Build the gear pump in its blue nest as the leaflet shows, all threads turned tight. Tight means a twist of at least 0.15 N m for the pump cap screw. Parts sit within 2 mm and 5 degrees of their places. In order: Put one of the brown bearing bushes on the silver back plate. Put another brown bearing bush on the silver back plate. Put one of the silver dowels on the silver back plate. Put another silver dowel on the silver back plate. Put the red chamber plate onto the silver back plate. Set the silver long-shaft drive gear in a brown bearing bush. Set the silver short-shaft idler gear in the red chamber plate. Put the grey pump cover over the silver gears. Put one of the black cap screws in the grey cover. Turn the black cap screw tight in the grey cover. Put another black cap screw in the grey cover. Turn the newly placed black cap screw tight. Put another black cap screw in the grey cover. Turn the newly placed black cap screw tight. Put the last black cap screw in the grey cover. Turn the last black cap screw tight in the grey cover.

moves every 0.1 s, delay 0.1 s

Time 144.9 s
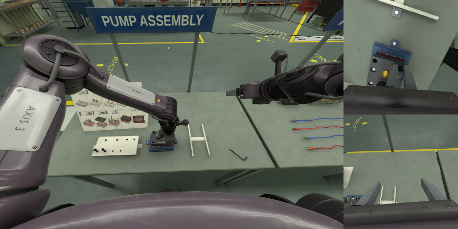C552 R570579343493571570599500510092e629547248 L495650322499600500511500401012e441531308

L500499499499555500500e499503501
L500499499500555499500e498503501
L500499499500555499500e500500500
L499499499500551500510
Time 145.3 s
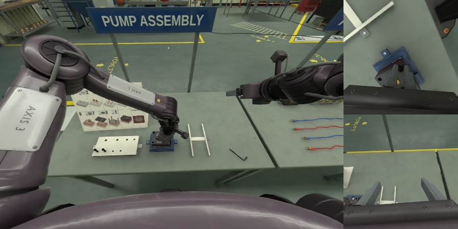C552 R570579343493571570599500510092e629547248 L496650322500600500426500433012e441531308

L499499498500531500506
L499498498500511500500
hold
L499499499500496500500
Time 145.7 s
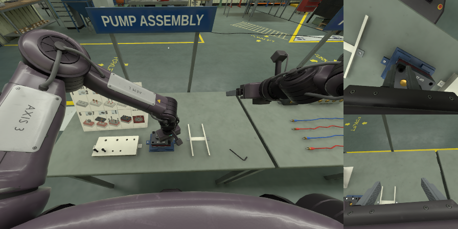C552 R570579343493571570599500510092e629547248 L495650322500600500410500457018e442529307

L498500499500476500500
L499500500500456500500
L499500500500447500500
L498500499500445500500
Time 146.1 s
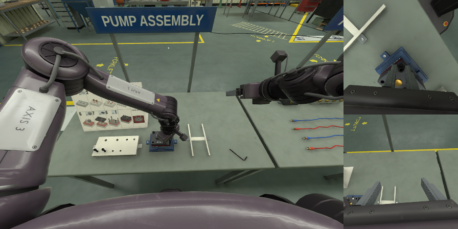C552 R569579343493571570599500510092e629547248 L496650322500600499447499416018e438534308

L499499498501445500500
L499499498501445500500
L499499499500445500500e494514501
L499500499500445500500
